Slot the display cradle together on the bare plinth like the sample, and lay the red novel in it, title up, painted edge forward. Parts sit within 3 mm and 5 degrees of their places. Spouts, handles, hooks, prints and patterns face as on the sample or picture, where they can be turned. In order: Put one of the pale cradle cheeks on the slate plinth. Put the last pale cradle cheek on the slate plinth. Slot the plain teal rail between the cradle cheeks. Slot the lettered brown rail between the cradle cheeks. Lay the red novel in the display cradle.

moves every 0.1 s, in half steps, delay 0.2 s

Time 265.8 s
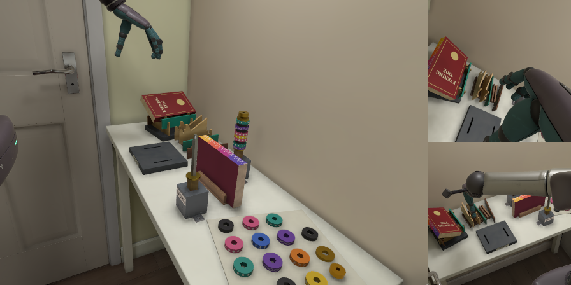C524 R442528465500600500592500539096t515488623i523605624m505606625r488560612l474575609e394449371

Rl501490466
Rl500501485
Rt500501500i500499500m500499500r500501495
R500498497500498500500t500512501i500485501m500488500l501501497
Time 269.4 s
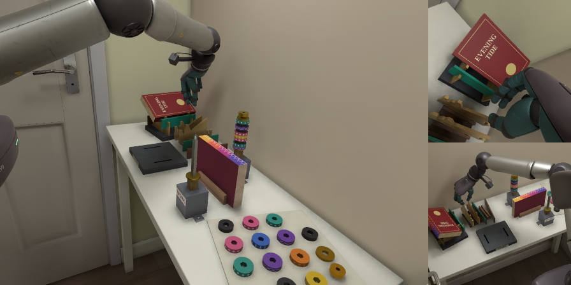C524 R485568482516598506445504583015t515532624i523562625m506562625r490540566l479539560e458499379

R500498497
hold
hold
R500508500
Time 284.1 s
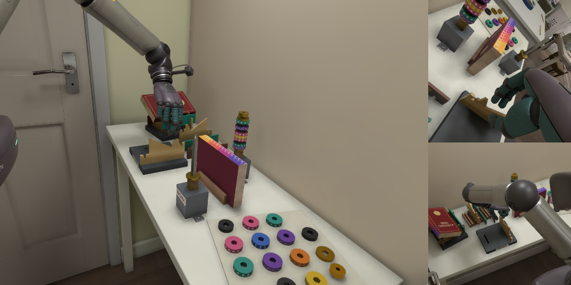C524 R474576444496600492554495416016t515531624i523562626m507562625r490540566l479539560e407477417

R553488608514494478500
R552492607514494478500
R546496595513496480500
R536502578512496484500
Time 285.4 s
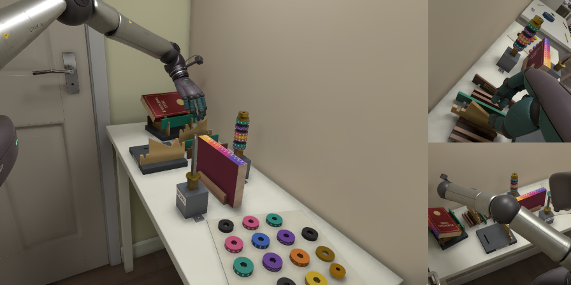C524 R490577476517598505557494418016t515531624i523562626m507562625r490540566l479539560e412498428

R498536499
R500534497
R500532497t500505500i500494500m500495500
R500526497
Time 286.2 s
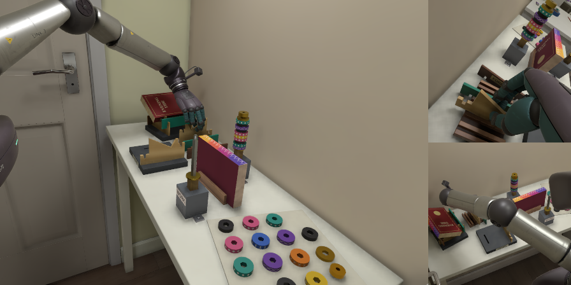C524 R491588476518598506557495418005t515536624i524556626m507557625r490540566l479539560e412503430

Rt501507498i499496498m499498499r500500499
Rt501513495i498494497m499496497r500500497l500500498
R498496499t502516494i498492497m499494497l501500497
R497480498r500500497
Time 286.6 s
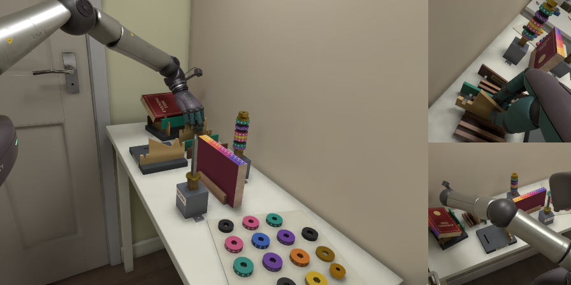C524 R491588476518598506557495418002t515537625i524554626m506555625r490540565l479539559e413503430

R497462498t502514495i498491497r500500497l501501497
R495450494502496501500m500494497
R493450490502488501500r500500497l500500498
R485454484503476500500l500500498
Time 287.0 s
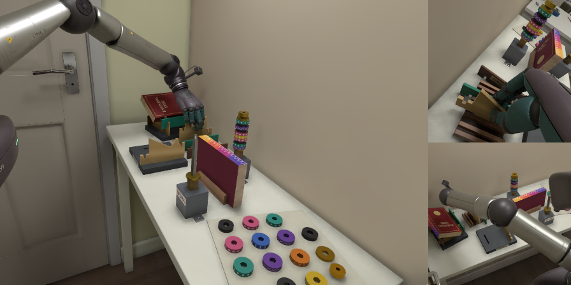C524 R490585476518598506557495418001t515538624i524554626m506555625r491540561l479540556e412500429

R480460477501466498500r499500497l500500498
R473468472501458498500e466414459
R472474471501454498500r500501498l500501498
R472480471503452500500
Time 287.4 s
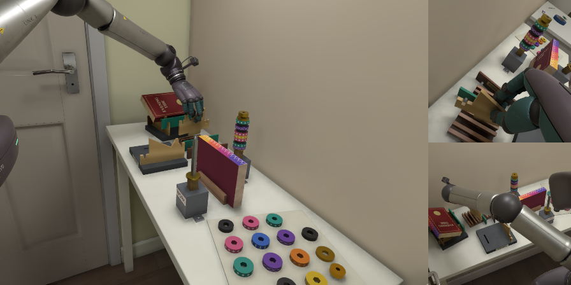C524 R488577473517598510569495428001t515538624i524553626m507555625r490540558l479540553e406487424

R472484474503452500500
R471486475503454500500r499501499l500501499
R474488475502454497500
R474490475502454497500
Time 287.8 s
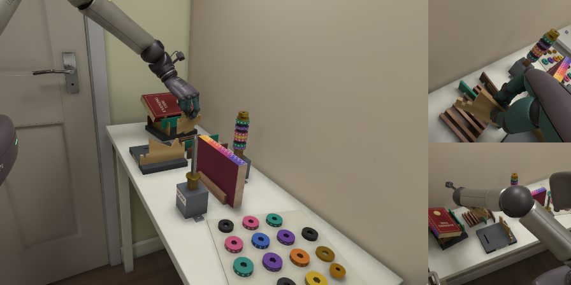C524 R483574469514598516587496451001t515538624i524553626m507555625r490541557l479541551e401475416

R475490476501452498500r500502499
R475492476501452498500
R477492477501452498500
R477494477501452498500
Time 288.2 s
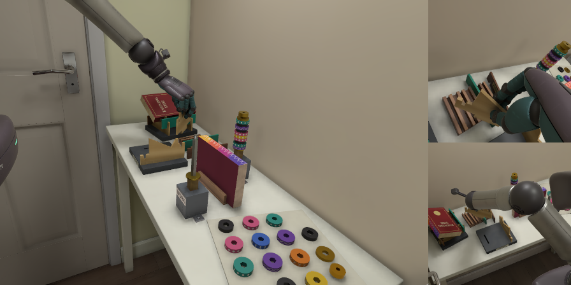C524 R479573466510597520597495477001t515538624i524553626m507555625r490543556l478542551e398467409

R477494480501454498500
R479496479501454498500
R479496481502454497500
R479498481502452497500
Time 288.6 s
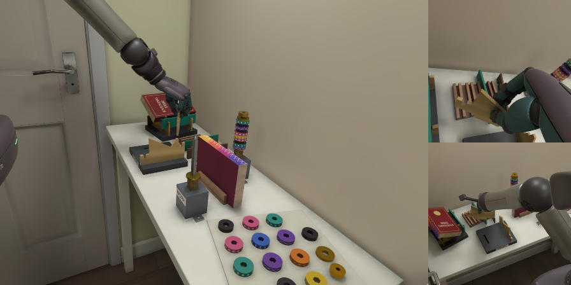C524 R474572463504597523600494506001t515538624i524553626m507555625r490543555l478542551e396462403

R479498481500452497500
R480498483500452497500
R480498483500452497500
R480500483500452497500e516496485
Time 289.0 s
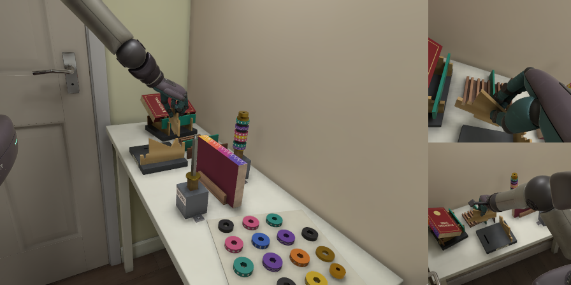C524 R471572460499597524593492535001t515538624i524553626m507555625r490543555l478542551e396460400

R481500486501454498500
R481502486501454498500
R481502486498454499500
R481502486498452499500
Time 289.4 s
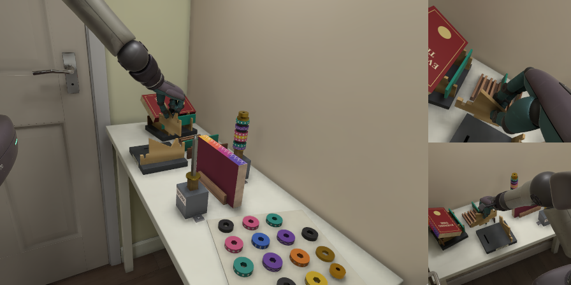C524 R467572458494597522579491560001t515538624i524553626m507555625r490543555l478542551e399459397

R482502487498452499500
R484502488500452497500
R483504490500452497500
R483504490498452499500
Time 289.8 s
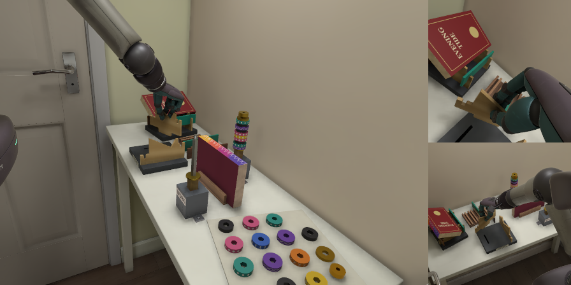C524 R464573456489598519559491581001t515538624i524553626m507555625r490543555l478542551e404460396

R483506490498454499500
R484506491498454499500
R484506491498452499500
R485506494498452499500
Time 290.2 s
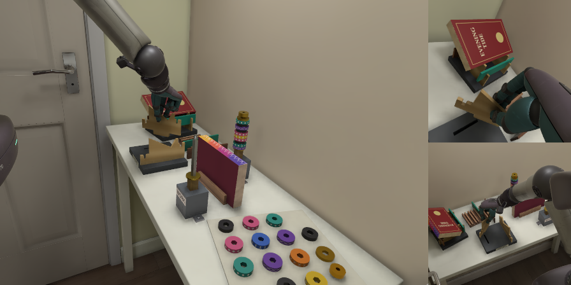C524 R461574454486598514533491594001t515538624i524553626m507555625r490543555l478542551e408462397

R485506494497452500500
R486508495497454500500
R486508495497454500500
R485510496498452499500
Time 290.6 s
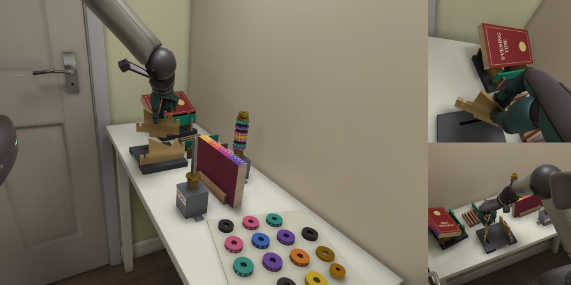C524 R458575453483598508504492600001t515538624i524553626m507555625r490543555l478542551e412465399

R487510498498452499500
R487514498497454500500
R488514499497456500500
R489516502499462502500
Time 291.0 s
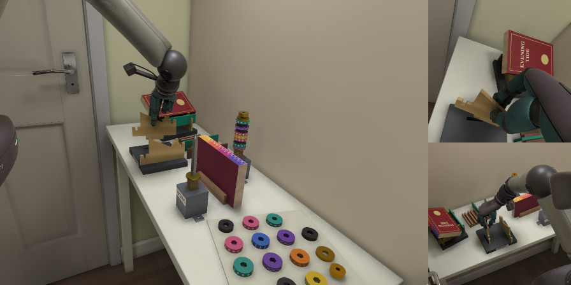C524 R456577453482598501475494597001t515538624i524553626m507555625r490543555l478542551e416469402

R490516503499470502500
R493522502
R494526501500492500500
hold
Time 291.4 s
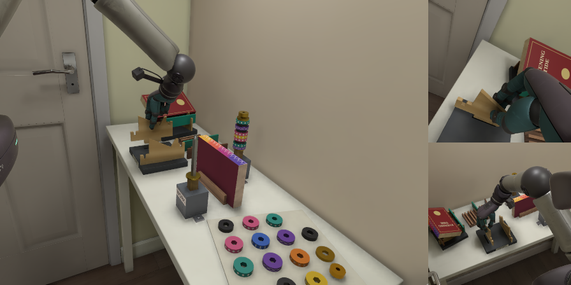C524 R454580453482598496455495589001t515538624i524553626m507555625r490543555l478542551e420474406

R500510497
R500502497
hold
hold
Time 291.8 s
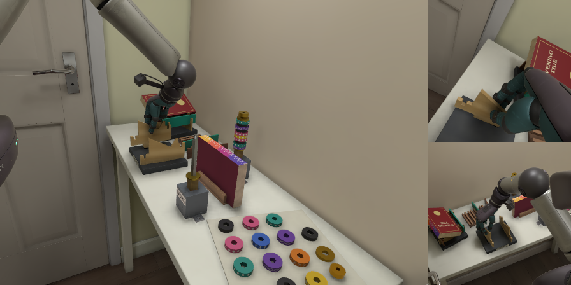C524 R454584453482598496453495588001t515538624i524553626m507555625r490543555l478542551e421475407

R499498502502506501500
R502498504502512501500
hold
R500498500503506500500
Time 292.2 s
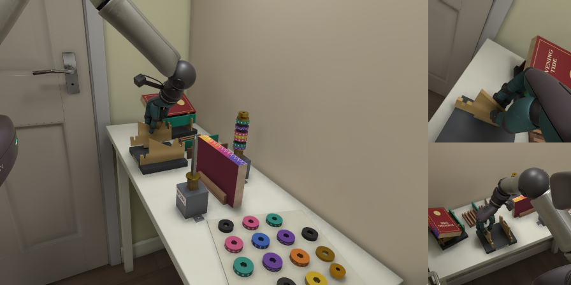C524 R454584454481598497456494589001t515538624i524553626m507555625r490543555l478542551e421475406

hold
hold
hold
R500502497
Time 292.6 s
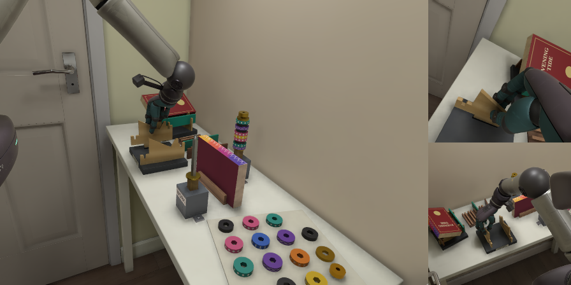C524 R454584454481598498458494591001t515538624i524553626m507555625r490543555l478542551e421475406

R500506497
R500512497
R500514497
R500518497
R500520497
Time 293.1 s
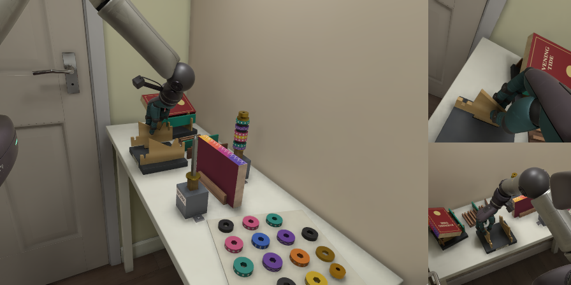C524 R454585454481598498458494591001t515538624i524553626m507555625r490543555l478542551e421476407

R500516497
hold
hold
hold
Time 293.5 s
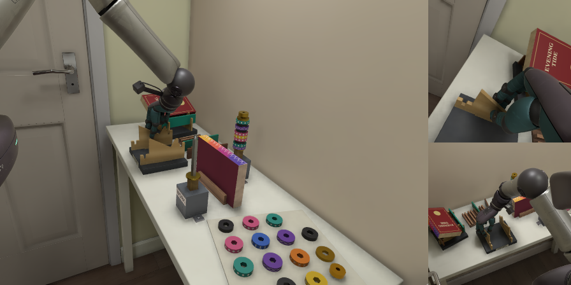C524 R454589454481598498458493591001t515538624i524553626m507555625r490543555l478542551e422477408

Rt501507498i499496498m499497498
Rt501500500i500499500m500499500
Rt500498500i500502500m500502500
Rt500496500i500504500m500504500
Rt500494500i500513501m500507500r500499502l500499501
Ri500508499m500505500r500498506l501498505
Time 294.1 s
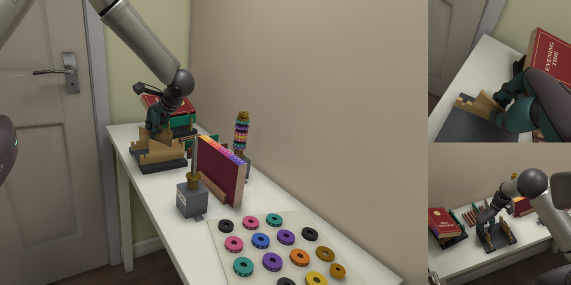C524 R454589454481598498458494591006t515536624i524555626m507557625r490543555l478542551e423477408

Rt500498500i500503499r500499504l500499504
Rr500497504l500499502
Ri500499500r500499505l501499504
Rl501499504
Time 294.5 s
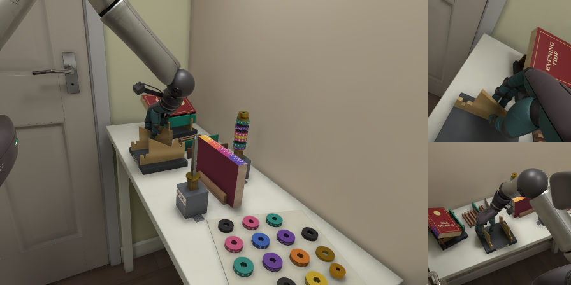C524 R454589454481598498458494591016t515531624i524563626m507562625r490541561l478540555e423477408

Rr500501503
Rr500500502
Rl500500501
hold
R498490496
R498474496
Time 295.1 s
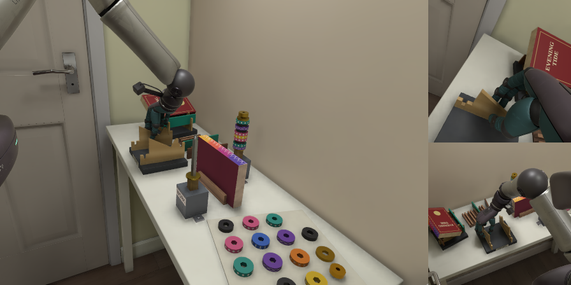C524 R454589454481598498458494591016t515532624i524562626m507562625r490540566l479539559e423477408

R498458499
R498450499
R506450502500498500500
R517458508501498498500
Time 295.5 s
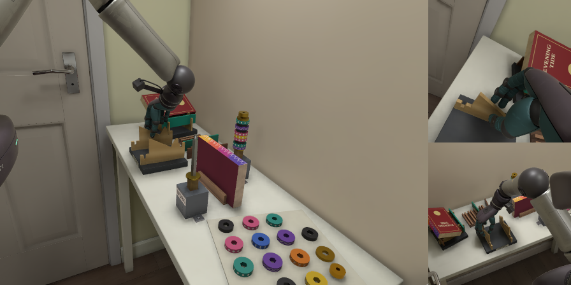C524 R454584454481598498458493591016t515532624i524562626m507562625r490540566l479539559e420474406

R538466519504494495500t500501500i500499500
R564474531503492492500
R588482539506488489500
R603494543507486488500
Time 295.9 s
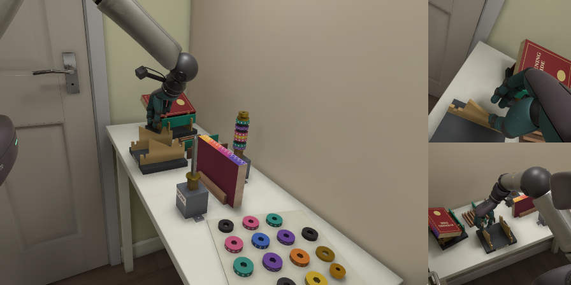C524 R459577456483599499456493590015t515532624i524562626m507562625r490540566l479539559e421475406

R610508541508486486500
R611524536507486488500
R605536530508486489500
R594546521507488490500
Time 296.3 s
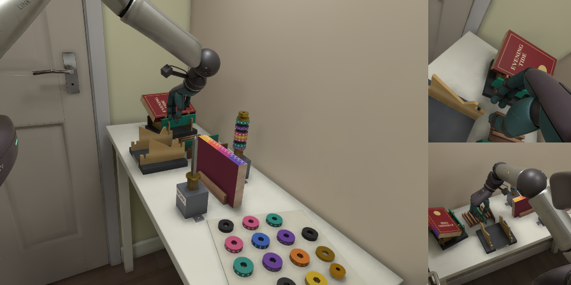C524 R477577464490600501448494585014t515532624i524561626m507562625r490540566l479539559e432487409

R570546513506492492500
R544540505
R522526501502498497500
R508514499
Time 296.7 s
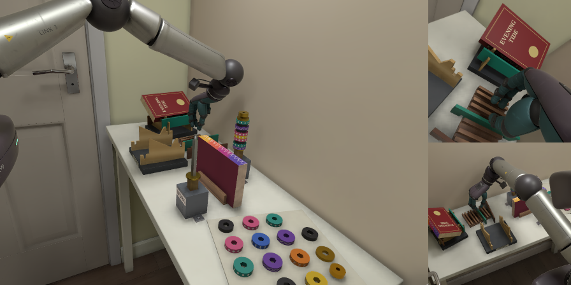C524 R493585468495600504442494581014t515532624i524561626m507562625r490540566l479539559e442502410

hold
hold
hold
R500512500
